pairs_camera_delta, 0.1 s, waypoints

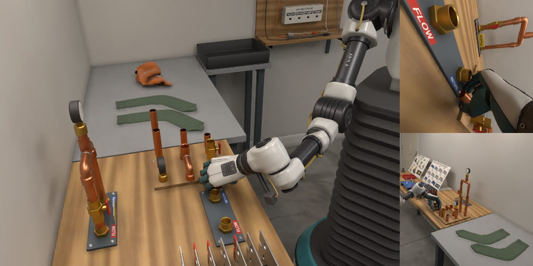R 51 147 974, -11 33 94, -97 15 -17, 29, tips 15 25 124, 20 70 126, 4 70 125, -12 68 122, -28 71 109. Base. Camera 1447, -4 -86 -52

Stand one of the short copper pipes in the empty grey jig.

position x=+1 y=+0 z=+1 rotation rx=+0.5 ry=-0.3 rz=+0.0 grip=-10 thumb thumb_x=+0 thumb_y=+5 thumb_z=+0 index index_x=+0 index_y=-7 index_z=+0 middle middle_x=+0 middle_y=-5 middle_z=+0 ring ring_x=+0 ring_y=-8 ring_z=+0 little little_x=+0 little_y=-6 little_z=+0 | base forward=+0 left=+0 turn_left=+0.0
